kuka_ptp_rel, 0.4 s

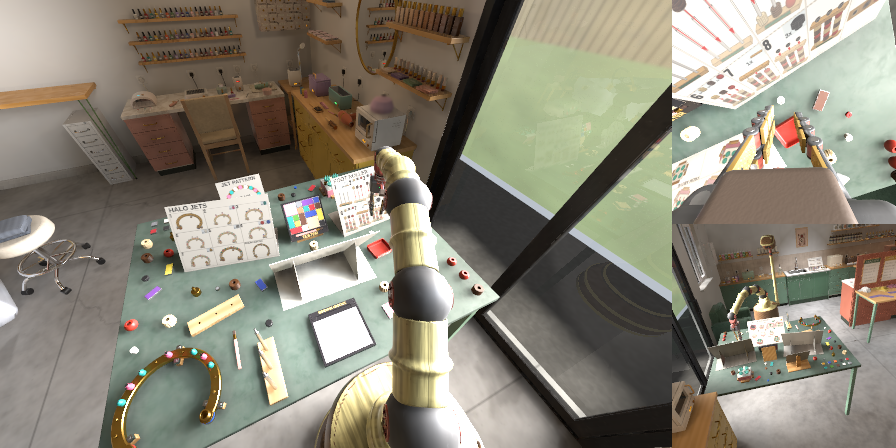R joints 27 53 14 45 0 68 -1, 750 -365 170, 0 0 -100, -43 -90 0, 32. Torso joints 277. Base. Camera 55 154 950, 64 -28 -72, -41 -91 0

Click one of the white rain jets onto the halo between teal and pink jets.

PTP_REL {A1 0.01, A2 3.93, A3 1.85, A4 -0.58, A5 0.00, A6 -5.23, A7 0.00}
